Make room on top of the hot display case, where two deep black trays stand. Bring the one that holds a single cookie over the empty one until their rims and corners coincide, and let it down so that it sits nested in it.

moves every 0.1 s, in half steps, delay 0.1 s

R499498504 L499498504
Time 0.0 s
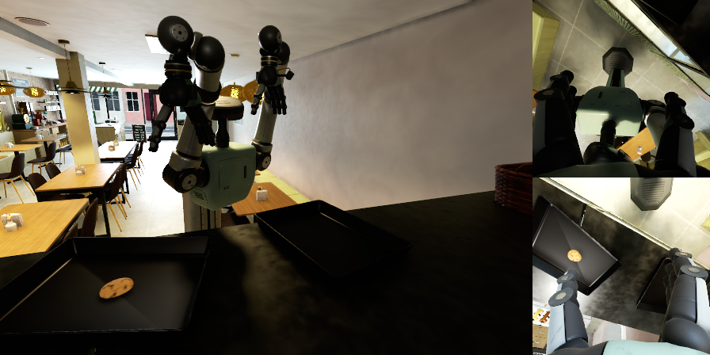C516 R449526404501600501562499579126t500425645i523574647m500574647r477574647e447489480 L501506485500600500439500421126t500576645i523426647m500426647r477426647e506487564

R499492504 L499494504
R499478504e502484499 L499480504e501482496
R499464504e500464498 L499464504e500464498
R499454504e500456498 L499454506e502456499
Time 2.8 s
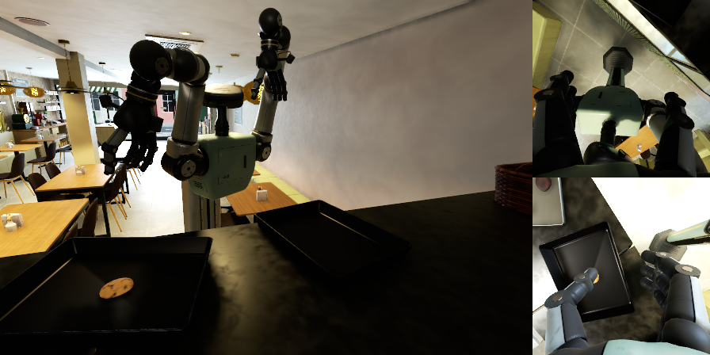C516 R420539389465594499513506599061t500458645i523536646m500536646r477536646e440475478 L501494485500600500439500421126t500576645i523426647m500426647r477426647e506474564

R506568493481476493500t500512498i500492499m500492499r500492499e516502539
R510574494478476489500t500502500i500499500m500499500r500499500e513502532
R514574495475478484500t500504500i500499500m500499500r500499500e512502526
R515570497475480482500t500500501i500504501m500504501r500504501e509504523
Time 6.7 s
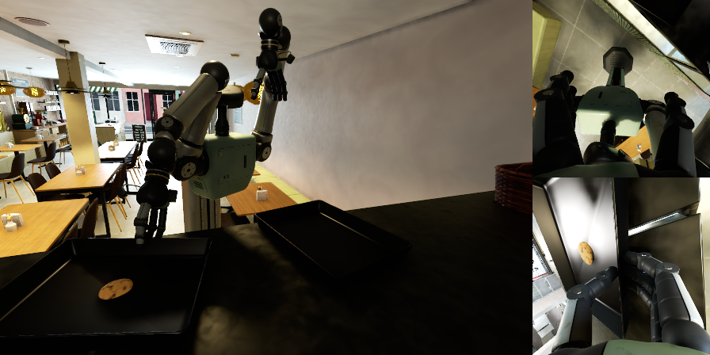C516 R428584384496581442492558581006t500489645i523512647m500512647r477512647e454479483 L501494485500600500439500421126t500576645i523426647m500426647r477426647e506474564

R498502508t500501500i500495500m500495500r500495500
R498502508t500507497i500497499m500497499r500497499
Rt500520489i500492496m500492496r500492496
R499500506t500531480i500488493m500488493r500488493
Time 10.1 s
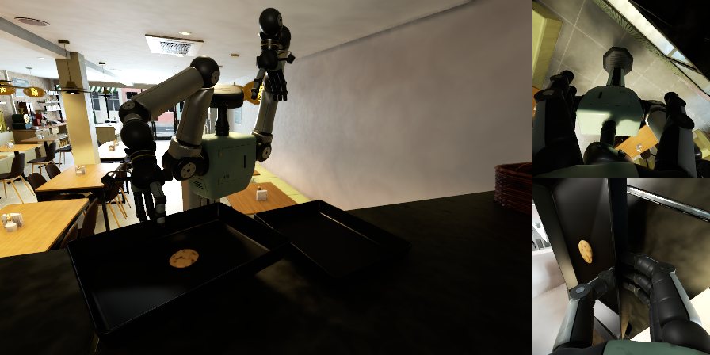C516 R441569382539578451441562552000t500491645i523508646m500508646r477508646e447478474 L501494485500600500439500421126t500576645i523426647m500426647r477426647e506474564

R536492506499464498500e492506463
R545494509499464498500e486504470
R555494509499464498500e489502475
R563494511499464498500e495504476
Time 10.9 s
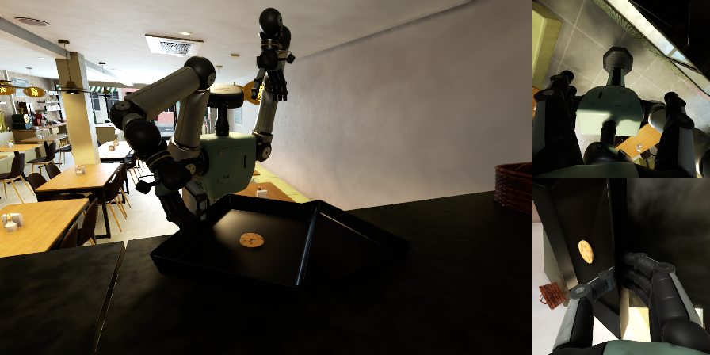C516 R464568384558578479422562514000t500491645i523508646m500508646r477508646e445479462 L502494485500600500439500421126t500576645i523426647m500426647r477426647e506474564

R565496511499464498500
R567498512500464498500
R569498512500466498500e490512463
R573498511500466498500e480510462
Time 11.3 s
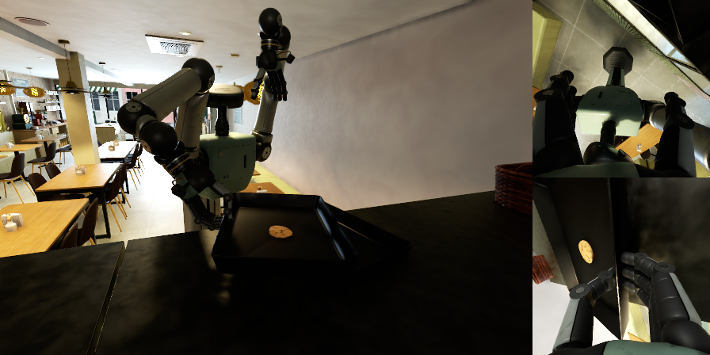C516 R481568387561579499421561490000t500491645i523508646m500508646r477508646e445482455 L501494485500600500439500421126t500576645i523426647m500426647r477426647e506474564

R580498509499466498500e494518455
R586500508499466498500
R588502508499466498500
R585502508501470496500
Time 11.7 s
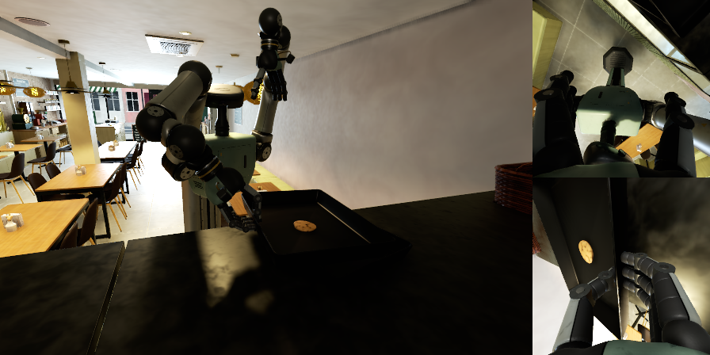C516 R496569388560579513426561472000t500491645i523508646m500508646r477508646e446485449 L501494485500600500439500421126t500576645i523426647m500426647r477426647e506474564

R568502506501476496500
R548500505500482498500
R530498505500488498500
R515496508
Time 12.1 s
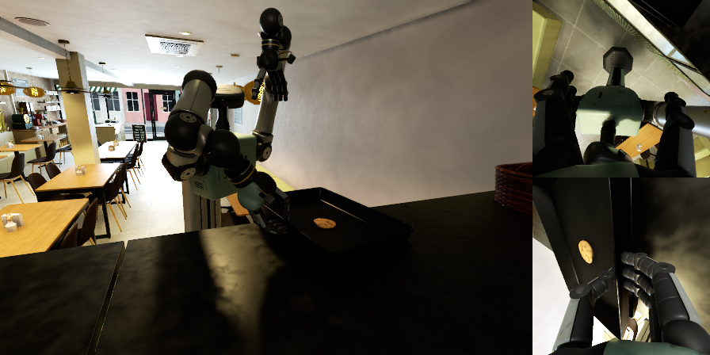C516 R512570388556579524432561458000t500491645i523508646m500508646r477508646e450492440 L502494485500600500439500421126t500576645i523426647m500426647r477426647e506474564

R503496507
R499496506501500496500
R499496504
R500498502503500497500
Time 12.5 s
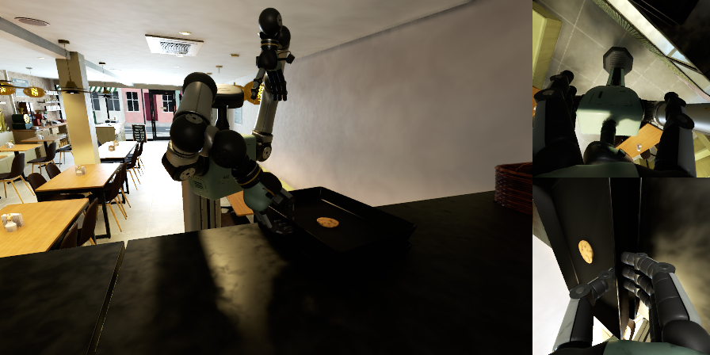C516 R514570389556579526434561456000t500491645i523508646m500508646r477508646e451493439 L501494485500600500439500421126t500576645i523426647m500426647r477426647e506474564

R501500502
R501502504
R501504504
R501504504500500500500
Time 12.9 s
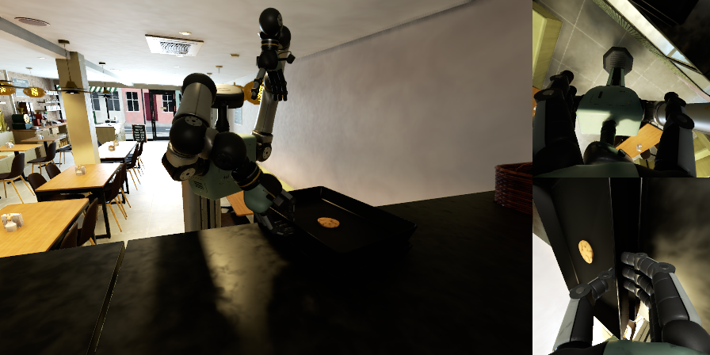C516 R515571388556578527434562457000t500491645i523508646m500508646r477508646e451494438 L501494485500600500439500421126t500576645i523426647m500426647r477426647e506474564

R503502505
R503502505
R501504504500500502500
R499506504499500504500
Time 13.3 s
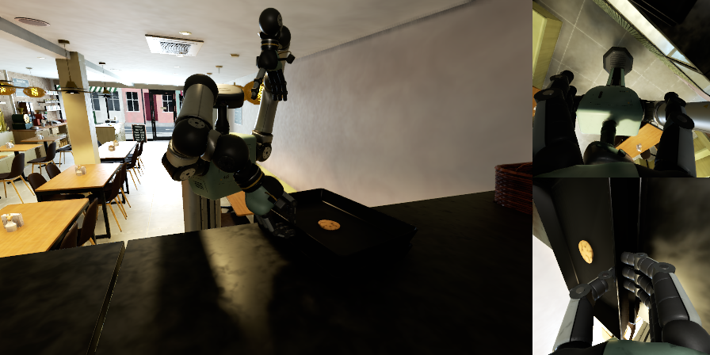C516 R515572389556579526434561457000t500491645i523508646m500508646r477508646e452495438 L501494485500600500439500421126t500576645i523426647m500426647r477426647e506474564

R499506506499500504500
R499506506497500503500
R501506506497500503500
R501506506497500503500
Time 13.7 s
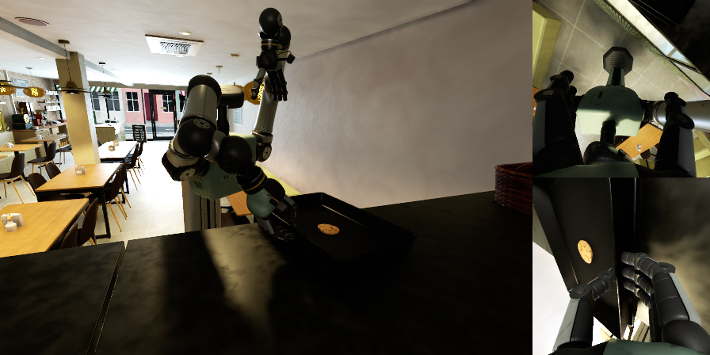C516 R515574388552582525431557456000t500491645i523508646m500508646r477508646e454495439 L501494485500600500439500421126t500576645i523426647m500426647r477426647e506474564

R501506504
R501506504500500500500
R499504504
R499504504
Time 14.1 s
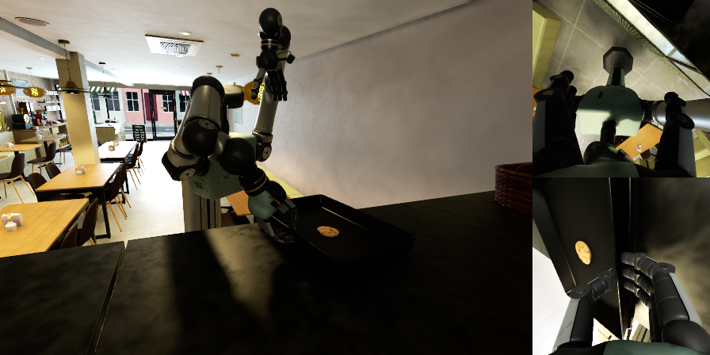C516 R515576389550583523430555455000t500492645i523508646m500508646r477508646e456495440 L501494485500600500439500421126t500576645i523426647m500426647r477426647e506474564

R499496504500500498500
Rt500532478m500486494r500487495
hold
hold
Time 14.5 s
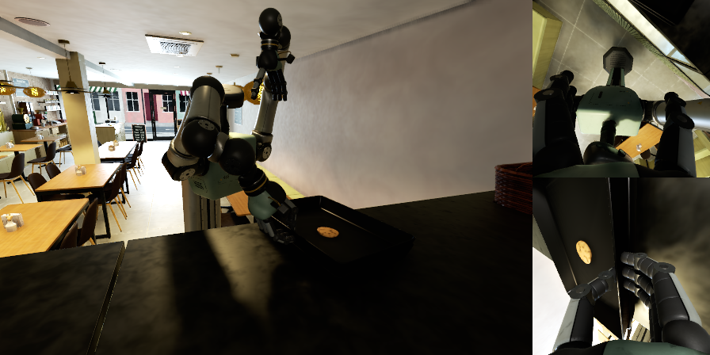C516 R515576389551583524430555455000t500491645i523508646m500508646r477508645e456495440 L501494485500600500439500421126t500576645i523426647m500426647r477426647e506474564

hold
hold
Rt500530480i500487494m500486494
R499498504500500502500t500516492i500493498m500493498r500493498
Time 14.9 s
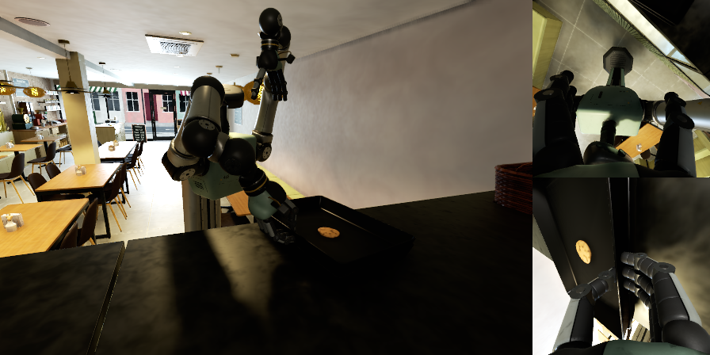C516 R515576389551583523430555455000t500492645i523508646m500508646r477508646e456495440 L501494485500600500439500421126t500576645i523426647m500426647r477426647e506474564

Rt500499500i500500501m500499500r500499500
Ri500501500m500501500r500501500
hold
Rt500500499i500501499m500501499r500502499
